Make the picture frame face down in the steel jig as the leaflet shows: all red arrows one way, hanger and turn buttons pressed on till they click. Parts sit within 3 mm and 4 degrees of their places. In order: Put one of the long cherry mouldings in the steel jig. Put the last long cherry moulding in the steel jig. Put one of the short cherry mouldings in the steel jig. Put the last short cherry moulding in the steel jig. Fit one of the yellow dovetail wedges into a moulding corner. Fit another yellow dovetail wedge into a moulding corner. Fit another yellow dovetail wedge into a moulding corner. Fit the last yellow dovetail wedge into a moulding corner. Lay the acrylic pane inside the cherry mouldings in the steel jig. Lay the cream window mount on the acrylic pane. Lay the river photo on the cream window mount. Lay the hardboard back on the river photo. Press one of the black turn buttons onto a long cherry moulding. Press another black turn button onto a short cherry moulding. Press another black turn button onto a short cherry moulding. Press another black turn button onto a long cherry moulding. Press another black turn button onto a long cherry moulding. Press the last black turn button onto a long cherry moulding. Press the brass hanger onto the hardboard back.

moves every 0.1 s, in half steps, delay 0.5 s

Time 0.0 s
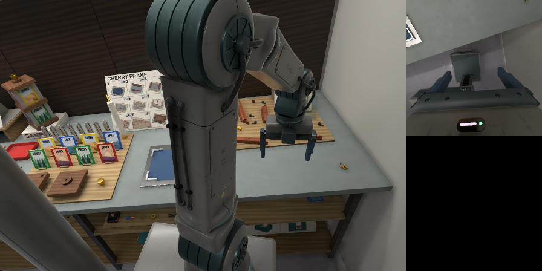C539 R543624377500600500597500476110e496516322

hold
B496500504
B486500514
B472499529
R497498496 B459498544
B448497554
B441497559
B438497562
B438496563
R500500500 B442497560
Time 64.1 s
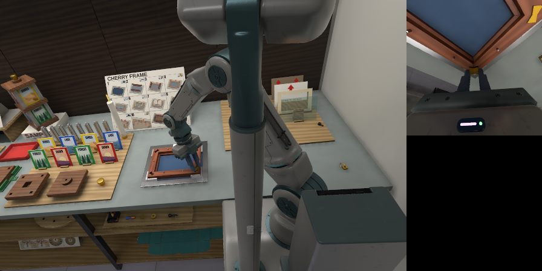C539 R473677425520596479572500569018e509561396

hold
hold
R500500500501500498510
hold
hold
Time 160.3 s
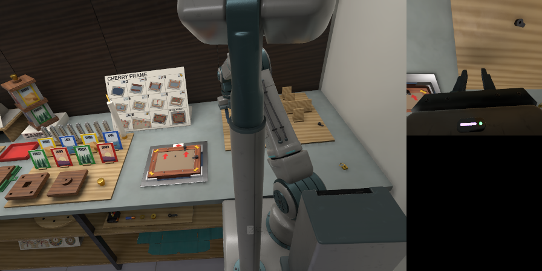C539 R523670493508598483597497525032e529575424

R525514526496478498500
R510514512498490499500
R503508504
R502504501
hold
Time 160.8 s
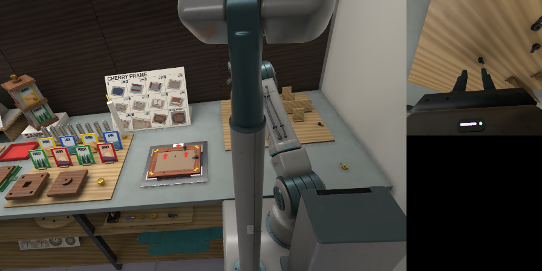C539 R542672512521596480569500572032e537593439

hold
hold
R498516499
R498534499
R500538500
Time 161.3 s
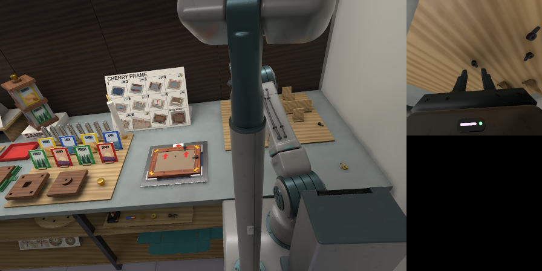C539 R544675513522595480566500575032e537596440

R500528500
R500516500
hold
hold
R500500500500500500468
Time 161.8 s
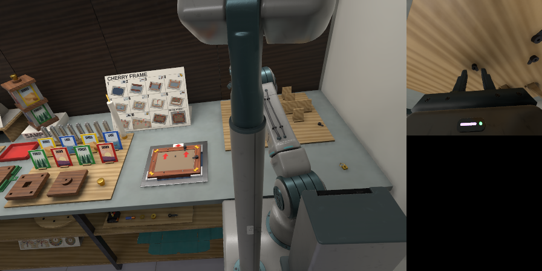C539 R543680513522595480566500575032e537598441

hold
hold
hold
hold
hold
R498478499
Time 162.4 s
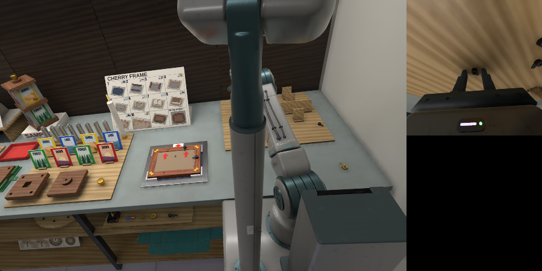C539 R543682513522595480566500575018e537599442

R490458493500498500500
R461446475500496500500e473454473
R429448455500494500500
R401460438500492500500
R392476431500492500500
R386490428500492500500
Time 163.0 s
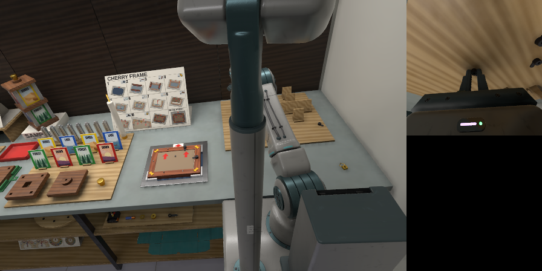C539 R543678513522595480566500575012e536597441

R383496426498492499500
R383498426497492501500
R385500425499492502500
R385498425500490500500
R384500427500490500500
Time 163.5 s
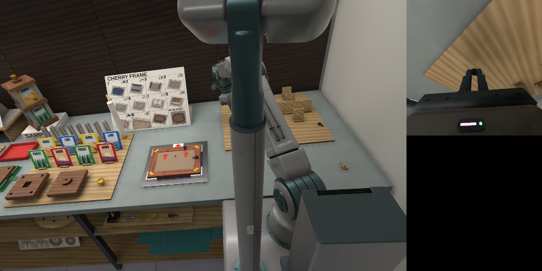C539 R518669497524596483561499580012e524581428

R384500427500492500500
R385500425499492502500
R385498425499490502500
R384500427500490500500
R384502427500492500500
